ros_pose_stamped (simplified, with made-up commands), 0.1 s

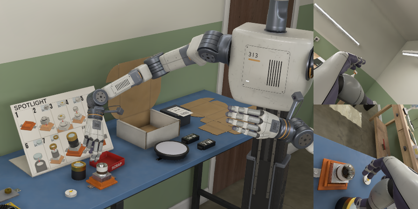R 338 -591 117, 15 -21 -96, 73 68 -4, 51, tips 15 15 124, 23 81 125, 6 81 125, -10 41 65, -21 39 59. L 596 42 523, 22 -97 10, -89 -24 -39, 96, tips 15 12 123, 21 -106 124, 4 -106 125, -13 -107 122, -28 -104 102. Base. Camera 1896 445 1043, -84 -41 -35, -45 89 4
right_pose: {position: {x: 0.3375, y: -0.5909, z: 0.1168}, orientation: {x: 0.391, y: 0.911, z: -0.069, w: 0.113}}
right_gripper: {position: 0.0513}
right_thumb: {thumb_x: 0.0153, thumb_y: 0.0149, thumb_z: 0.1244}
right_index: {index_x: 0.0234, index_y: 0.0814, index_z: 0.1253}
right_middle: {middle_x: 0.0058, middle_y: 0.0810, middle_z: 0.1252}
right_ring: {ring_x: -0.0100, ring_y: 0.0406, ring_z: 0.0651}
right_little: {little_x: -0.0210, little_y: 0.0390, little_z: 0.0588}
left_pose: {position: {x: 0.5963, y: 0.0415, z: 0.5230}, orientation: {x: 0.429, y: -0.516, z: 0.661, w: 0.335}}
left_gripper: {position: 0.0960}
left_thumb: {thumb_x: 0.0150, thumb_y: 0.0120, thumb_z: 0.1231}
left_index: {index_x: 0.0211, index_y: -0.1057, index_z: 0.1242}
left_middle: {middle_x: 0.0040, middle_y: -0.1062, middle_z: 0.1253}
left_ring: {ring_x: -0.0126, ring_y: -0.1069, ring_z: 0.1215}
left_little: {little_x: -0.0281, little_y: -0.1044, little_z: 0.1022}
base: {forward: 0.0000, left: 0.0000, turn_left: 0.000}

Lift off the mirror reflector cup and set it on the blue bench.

right_pose: {position: {x: 0.3330, y: -0.5598, z: 0.1148}, orientation: {x: 0.421, y: 0.897, z: -0.058, w: 0.120}}
right_gripper: {position: 0.0566}
right_thumb: {thumb_x: 0.0153, thumb_y: 0.0110, thumb_z: 0.1245}
right_index: {index_x: 0.0234, index_y: 0.0831, index_z: 0.1253}
right_middle: {middle_x: 0.0058, middle_y: 0.0827, middle_z: 0.1253}
right_ring: {ring_x: -0.0100, ring_y: 0.0406, ring_z: 0.0661}
right_little: {little_x: -0.0211, little_y: 0.0389, little_z: 0.0597}
left_pose: {position: {x: 0.5966, y: 0.0416, z: 0.5228}, orientation: {x: 0.430, y: -0.516, z: 0.661, w: 0.335}}
base: {forward: -0.0001, left: 0.0000, turn_left: 0.000}
